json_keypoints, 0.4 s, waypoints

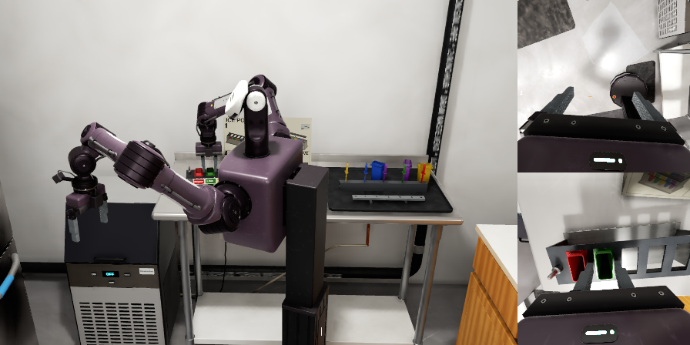R 496 -456 124, 0 -1 -100, -87 -49 0, 39. L 449 360 292, 1 3 -100, -1 -100 -3, 110. Base. Camera -493 1356 1067, 35 -84 -42, -92 -39 0
{"right": {"points": [496.2, -454.3, 244.1, 522.0, -441.5, 124.0, 470.7, -470.0, 124.3]}, "left": {"points": [447.4, 356.7, 411.8, 447.9, 295.3, 289.9, 449.8, 425.2, 293.8]}, "base": [0.0, 0.0, 0.000]}

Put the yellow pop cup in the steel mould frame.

{"right": {"points": [484.0, -468.4, 302.9, 518.0, -457.0, 182.9, 450.7, -481.8, 183.0]}, "left": {"points": [447.6, 355.5, 411.1, 447.8, 293.9, 289.3, 449.9, 423.8, 293.0]}}
